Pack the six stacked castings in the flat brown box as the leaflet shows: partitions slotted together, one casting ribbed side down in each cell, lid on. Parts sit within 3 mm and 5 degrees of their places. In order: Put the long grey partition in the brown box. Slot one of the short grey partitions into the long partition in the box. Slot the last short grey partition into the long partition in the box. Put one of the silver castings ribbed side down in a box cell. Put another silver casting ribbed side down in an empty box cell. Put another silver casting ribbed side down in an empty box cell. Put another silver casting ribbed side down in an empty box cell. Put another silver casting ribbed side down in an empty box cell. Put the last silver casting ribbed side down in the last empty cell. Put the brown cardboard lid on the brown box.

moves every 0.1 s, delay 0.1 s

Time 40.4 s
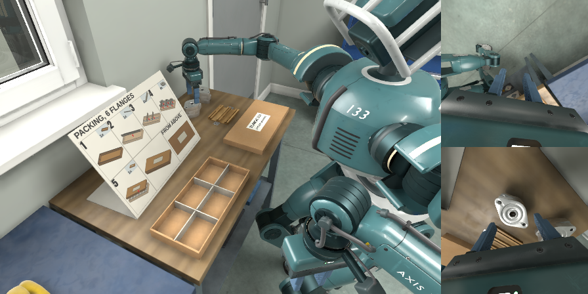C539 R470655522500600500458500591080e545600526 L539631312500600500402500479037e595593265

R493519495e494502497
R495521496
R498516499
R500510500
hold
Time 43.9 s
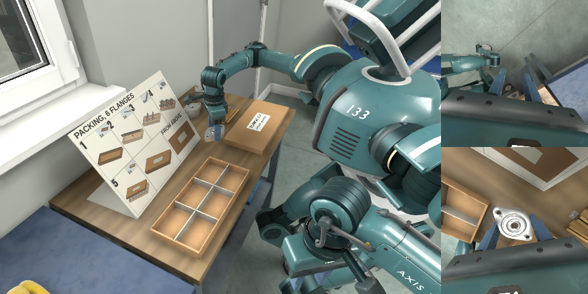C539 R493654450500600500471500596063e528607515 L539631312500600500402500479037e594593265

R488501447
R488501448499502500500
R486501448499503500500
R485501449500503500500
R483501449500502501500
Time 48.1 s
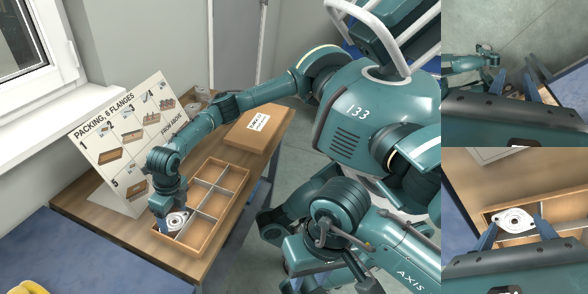C539 R467667372500600500559500581076e503617438 L539631312500600500402500479037e595593265

R499503501500515500500
R499504501500504500500
R501504500
R501504500500496500500
R500504500500490500500
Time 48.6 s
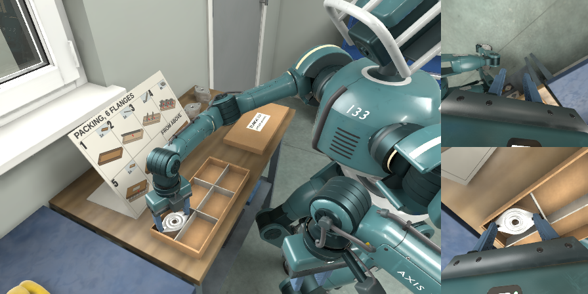C539 R466668372500600500575500566076e503618438 L539631312500600500402500479037e594593265

R500504500500485500500
R500504500499480500500
R500504500499479500500
R499504501500482500500
R499504501500487500500
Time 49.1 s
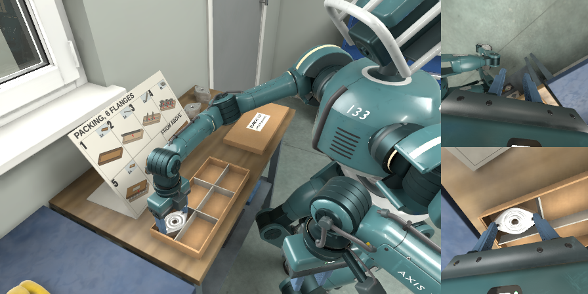C539 R467668372500600500551500586076e502617438 L539631312500600500402500479037e595593265

R499504501
hold
hold
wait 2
R500489501
R501474504499499500500
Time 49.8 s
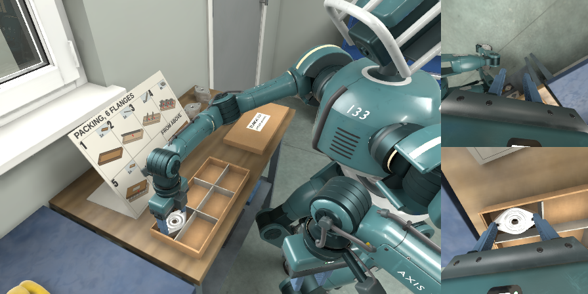C539 R467668372501600501545499590076e502616438 L539631312500600500402500479037e595593265

R506470518499497501500e492489524
R512476534500495500500
R516486546500494500500
R518494550500493500504
R519498552501493499500
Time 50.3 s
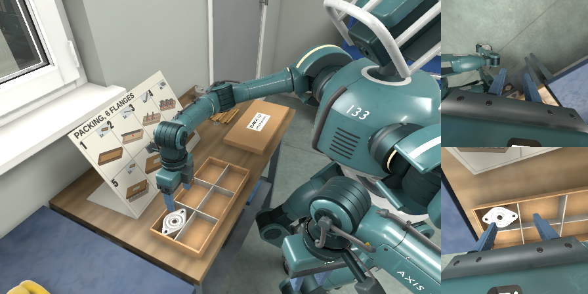C539 R472656388499600500538501593076e500615460 L539631312500600500402500479037e595593265

R518498552501494499500
R516499553500494499500
R515499553500493499500e516497551
R514499553501493500500e519493550
R513498553501494500500
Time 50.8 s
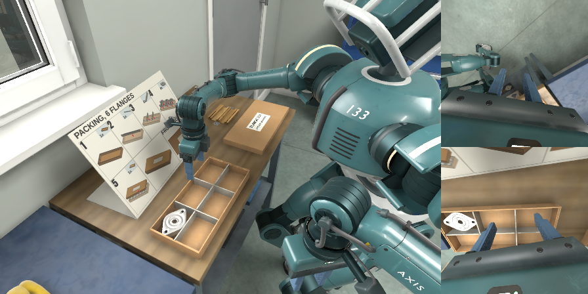C539 R482655417499600500526500597080e508615489 L539631312500600500402500479037e595593265

R512498553500494499500
R510499553500493499500
R508499554501493499500
R505499554501494500500
R504499554500494500500
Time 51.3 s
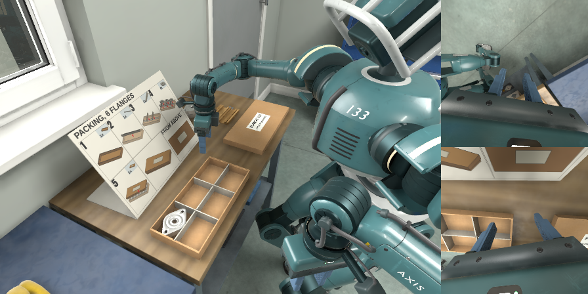C539 R487654447500600500514500599080e527610513 L539631312500600500402500479037e595594265

R502499554500494500500
R499499553500494500500
R496499553501494500500
R493500553501494500500
R490500554500493500500
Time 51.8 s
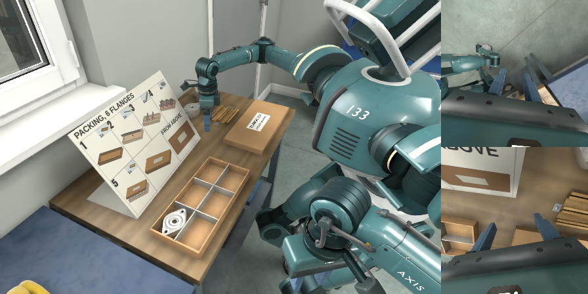C539 R487653477500600500502500600080e546600526 L539631312500600500402500479037e595593265

R486500552500493500500
R483500551501494500500
R479501549501494500500
R475501549500494500500
R472502546500494500500
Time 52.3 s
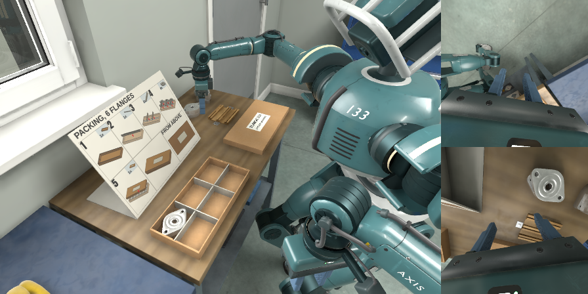C539 R478653506500600500490501599080e549598528 L539631312500600500402500479037e595593265

R471504541501494501500
R479512527501495501500e484507493
R490519511e491503496
R496514503
hold
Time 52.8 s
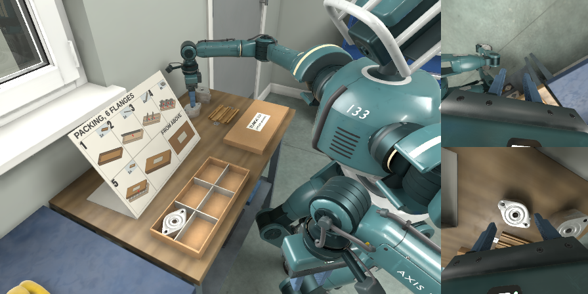C539 R468659521501600499482501598080e543601525 L539631312500600500402500479037e595593265

hold
R500500500
hold
hold
R500509500500499500496
R499519500500498500500
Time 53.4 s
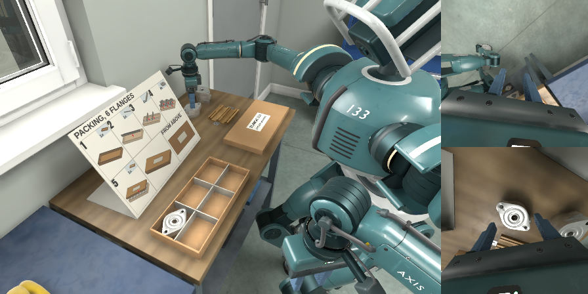C539 R468661521500600500481500598077e543602525 L539631312500600500402500479037e595593265

R499520500500498500500
R500516500
R500509500
hold
R500500500
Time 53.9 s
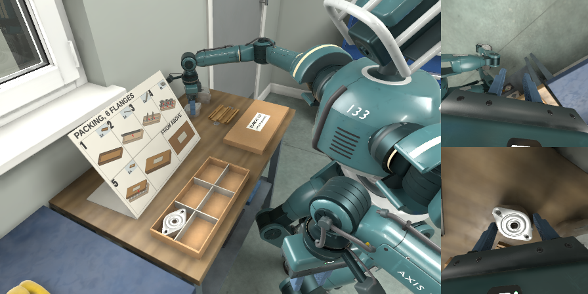C539 R468668521500600500480500598076e542603524 L539631312500600500402500479037e595593265

R500500500500500500460
R500500500500500500460
R500500500500500500460
R500500500500500500460
R500500500500500500490
R500500500500500500490
R500499500500500500490
R500493500
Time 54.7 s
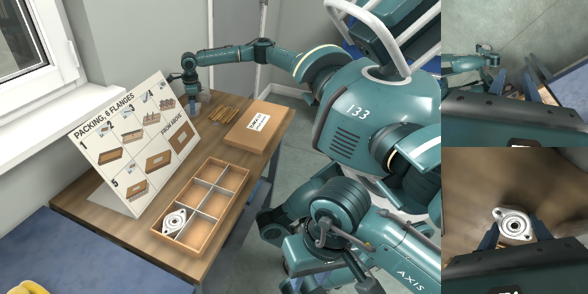C539 R468668521500600500480500598063e542603524 L539631312500600500402500479037e595593265

R500485500
R500479500
R500478500
R500486500
R500495500
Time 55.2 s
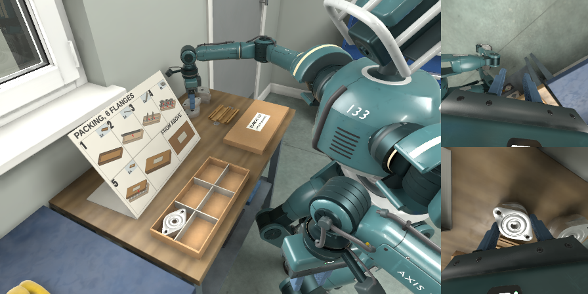C539 R468659521500600500480500598063e543602525 L539631312500600500402500479037e595593265

hold
hold
R511497491
R523494481
R532491473
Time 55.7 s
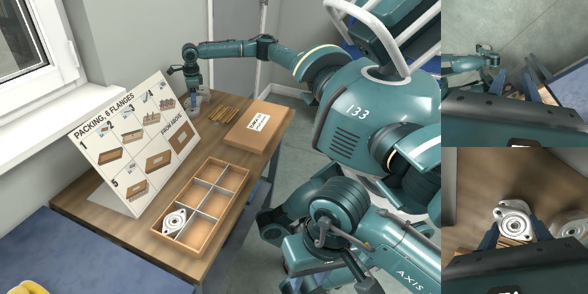C539 R472658517500600500480500598063e547599527 L539631312500600500402500479037e595593265

R536492467
R536494463
R534495459500501499500
R531496456
R527497455
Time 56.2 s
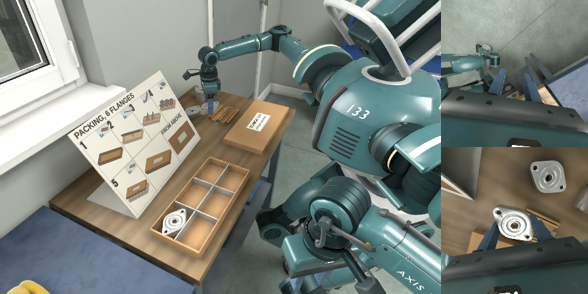C539 R491655496500600501480499598063e558592530 L539631312500600500402500479037e595593265

R524498453
R520499451499501499500
R516499450
R513499449
R509499449e464521485
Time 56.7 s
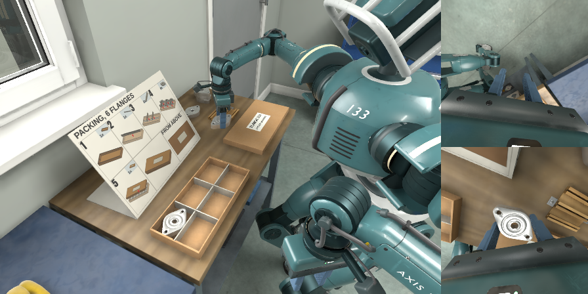C539 R501654469500600500482500598063e548599527 L539631312500600500402500479037e595593265

R507499448
R504500448
R501500447
R498500448499501500500
R497500449
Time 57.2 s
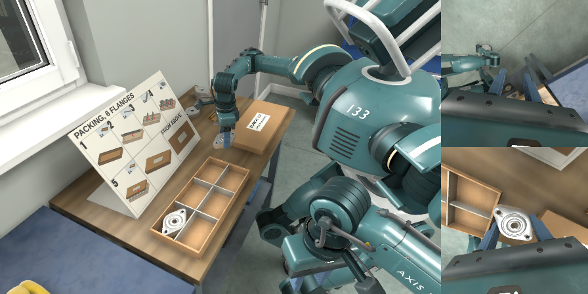C539 R502654440500600500482500598063e524612510 L539631312500600500402500479037e595593265

R496500449e464512456
R494500448e466504453
R491501448e469496452
R490501448e474496452
R489501449499501500500e480499452
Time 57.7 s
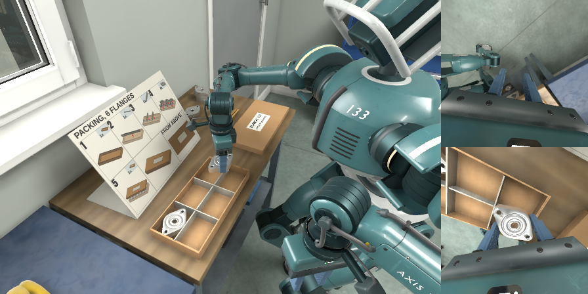C539 R498655411500600500482500598063e506614484 L539631312500600500402500479037e594593265

R488501450e483492453
R487501451e486489454
R485501450e490492452
R484501450e494495450
R484501451
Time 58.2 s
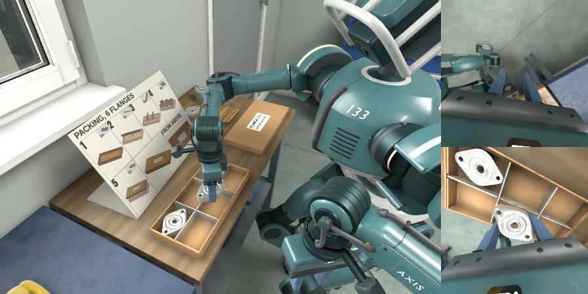C539 R490655383500600501483500599063e499610457 L539631312500600500402500479037e594593265

R483502452499501500500
R483504455
R488511469
R495518487
R498514497
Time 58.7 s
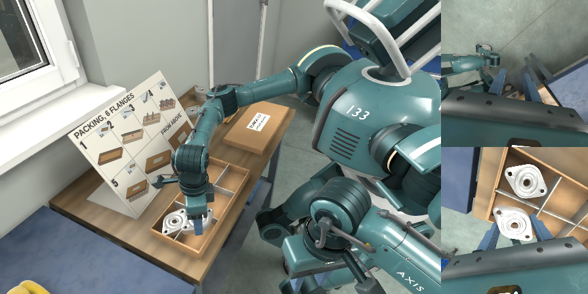C539 R484660364500600500484500599063e501611437 L539631312500600500402500479037e594593265

hold
hold
hold
hold
R499506500
R499514499
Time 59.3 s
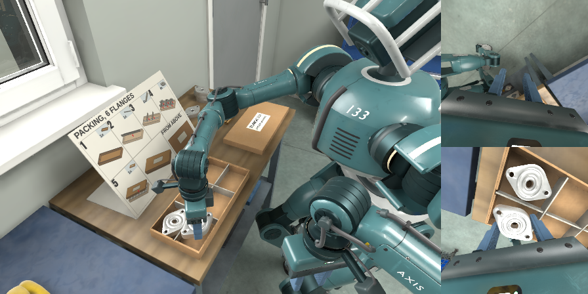C539 R483663364500600500484500599063e501612437 L539631312500600500402500479037e594593265

R499518499
R500518500
R501514500
R500510500
hold
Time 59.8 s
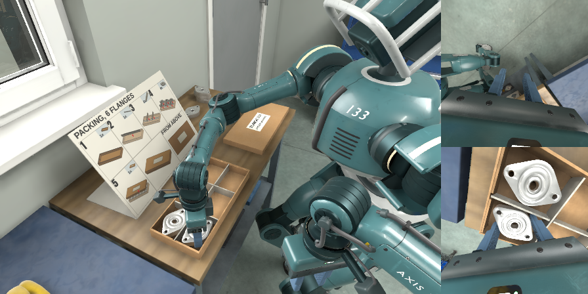C539 R483671363500600500484500599063e503616436 L539631312500600500402500479037e594593265

R500501500
hold
hold
R500500500500500500514
R500500500500500500504
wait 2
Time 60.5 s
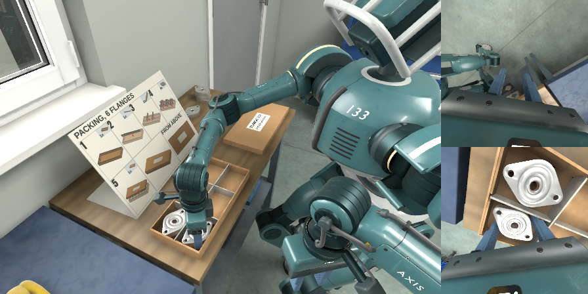C539 R483671363500600500484500599067e503616436 L539631312500600500402500479037e594593265

R500496500
R500488500
R500486500500510500500
R500493500500528499500e499496499
R500499500501540499509
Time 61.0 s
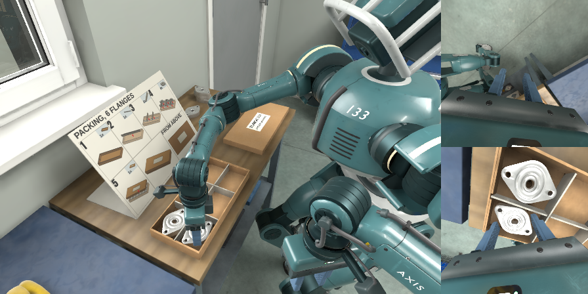C539 R483667363500600500504500600067e502615436 L539631312500600500402500479037e594593265

R500500500501544500500
R500500500500544500500
R500500500500544499500
R500501500500533500500
R500503500500515500500
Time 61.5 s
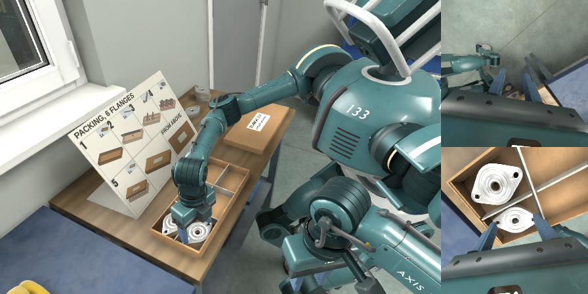C539 R483667363500600500573500568076e503618436 L539631312500600500402500479037e595593265

R500504500
R500505500
R500504500500496500500
R500504500500490500500
R500504500500484500500e498496501
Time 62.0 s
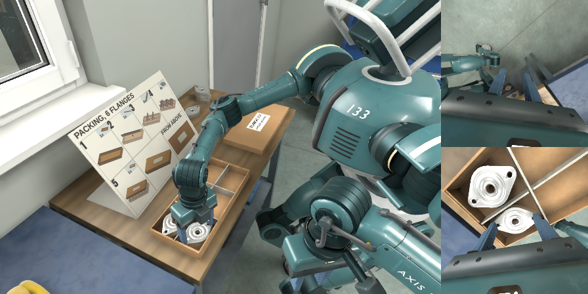C539 R483668363500600500571500570076e503618436 L539631312500600500402500479037e595593265

R499504501500480500500
R499504501500479500500
R499504501500482500500
R500504500500487500500
hold
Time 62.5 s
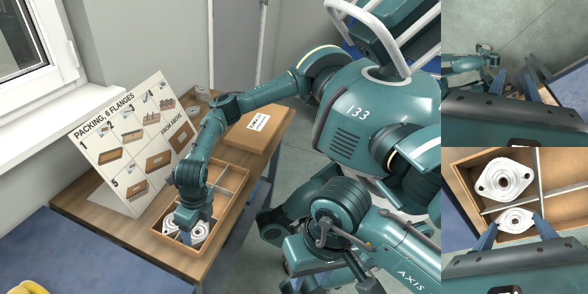C539 R483668363500600500545500589076e503616436 L539631312500600500402500479037e594594265

hold
hold
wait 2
R500489501
R500475504499498500500
R502471517499496500500
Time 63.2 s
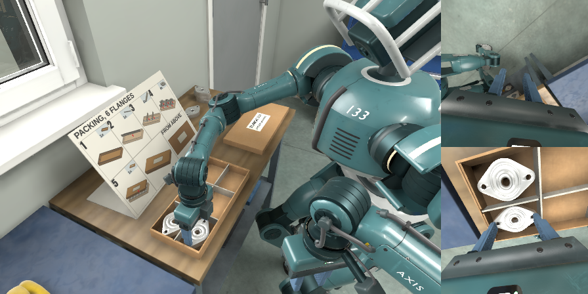C539 R483663364500600500544500590076e502614437 L539631312500600500402500479037e594594265

R504476534500494500500
R505485546500493500500e493495546
R507494550500492500500
R507498553501491500500
R506500553501491500505
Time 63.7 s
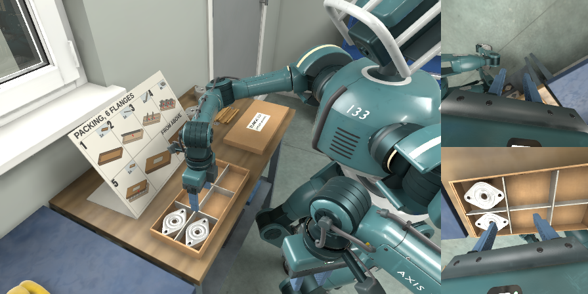C539 R487656388499600500531501595076e500613461 L539631312500600500402500479037e595593265

R505499553500491499500
R505499554500491499504
R505499554501492500500
R504499553501492500500e519492549
R502499552501491499500
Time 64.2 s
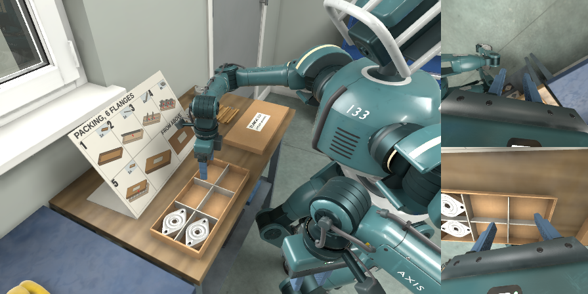C539 R489655417499600499515501599080e508612490 L539631312500600500402500479037e595593265

R501499554501491499500
R501500553500492500500
R499500553500492500500
R498500553501491500500
R497500553501492500500
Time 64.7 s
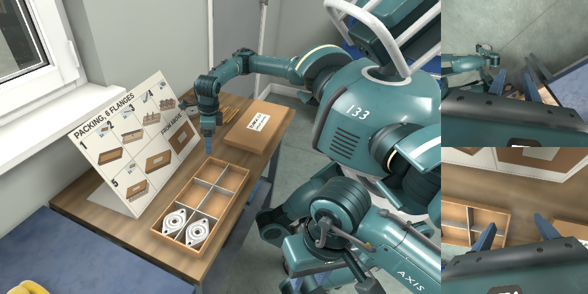C539 R489654447500600500498500600080e525607513 L539631312500600500402500479037e595593265

R496500552500492500500
R494500552500492500500
R492500551500492500500
R491501552501491500500
R489502552501491500500
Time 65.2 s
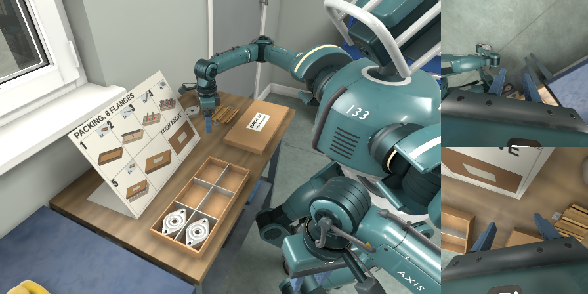C539 R486655476500600500482500598080e543600525 L539631312500600500402500479037e595593265

R487502551500492500500
R485502551500492501500
R482502550501492501500
R479503549501491500500
R477504547501491500500
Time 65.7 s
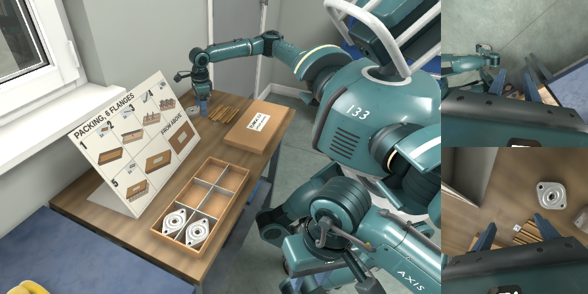C539 R477656504500600500467501594080e549598527 L539631312500600500402500479037e595593265

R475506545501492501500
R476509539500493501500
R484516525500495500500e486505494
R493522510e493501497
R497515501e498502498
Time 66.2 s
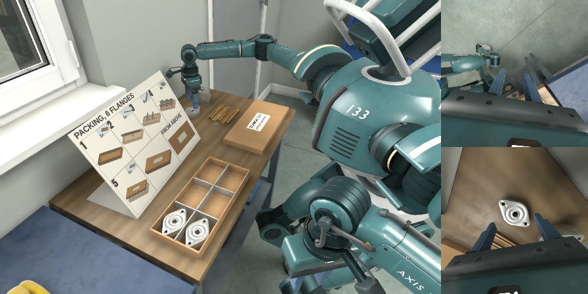C539 R468663521501600499457501590080e543600525 L539631312500600500402500479037e595593265

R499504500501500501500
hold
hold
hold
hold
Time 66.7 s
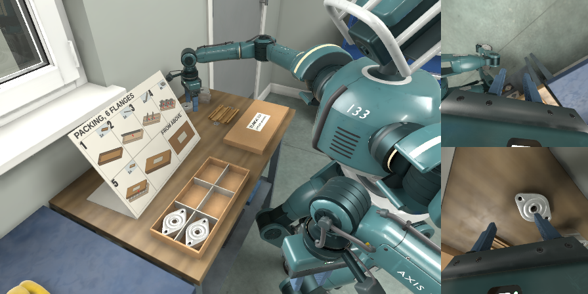C539 R468664521500600500457500590080e543601525 L539631312500600500402500479037e595593265

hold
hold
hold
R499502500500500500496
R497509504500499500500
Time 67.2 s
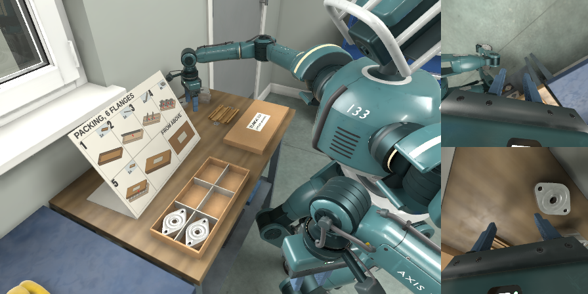C539 R468664521500600500457500590080e543601525 L539631312500600500402500479037e595593265

R494517507500498500500
R495519505500498500500
R498517501
R500513500500500500460
R501513499499500498460
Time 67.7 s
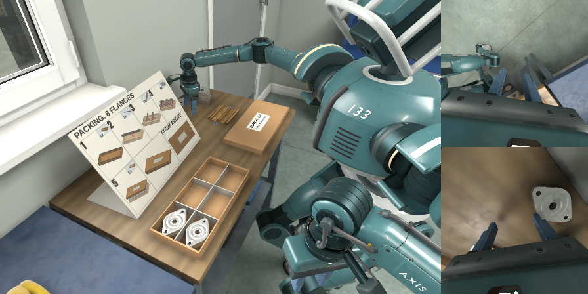C539 R466670524498600502456497590068e541603524 L539631311500600500402500479037e595593265

R502512497498499497460
R501511497498499498460
R500503499498500499460
R501498499499500499460
hold
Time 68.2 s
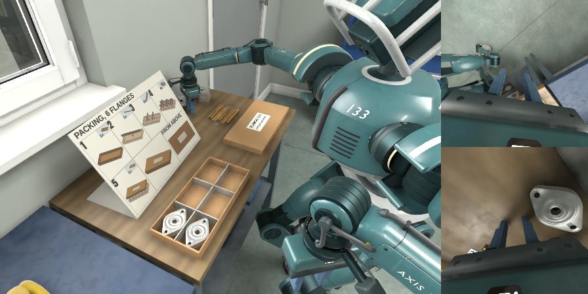C539 R466673523500600500455500589022e540604523 L539631312500600500402500479037e595593265

hold
hold
hold
R499499500
R499493500
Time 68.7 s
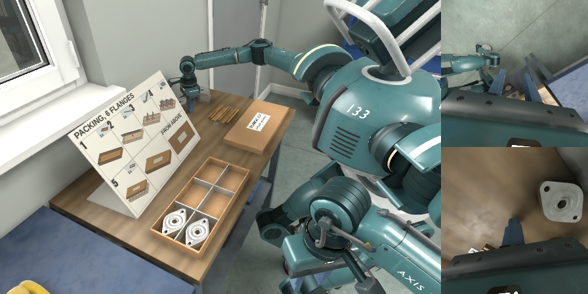C539 R466673523501600500455500589000e540604523 L539631312500600500402500479037e595593265

R500485500
R501480500
R501480500
R500487500
hold
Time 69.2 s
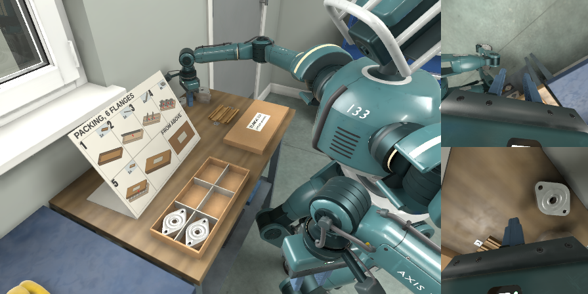C539 R466664523500600500455500589000e541602524 L539631312500600500402500479037e595593265

R500500500
hold
R500500500500501501514
R497500502500504502507
R495500505499508504512
R493500506499512506500
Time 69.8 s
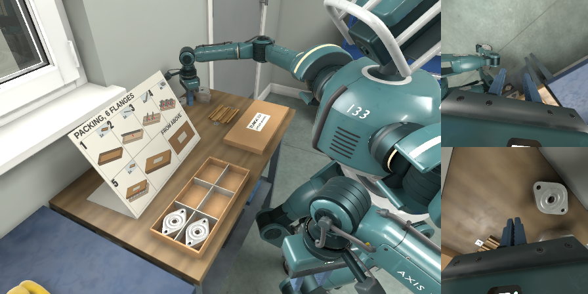C539 R465664524498600500459499591004e542602524 L539631312500600500402500479037e595593265

R492499508500515507513
R491499508500516507500
R491499509500516508507
R491499509500516508500
R492499508500516507507
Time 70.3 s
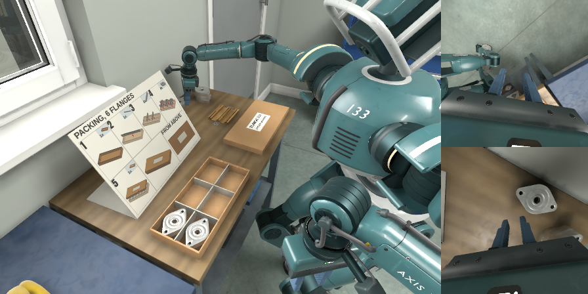C539 R461663529485599502487496599026e544601525 L539631312500600500402500479037e595593265

R491499508500516508500
R491499509499516508506
R490499512499516507500
R488500514500516507505
R487501514500516508500
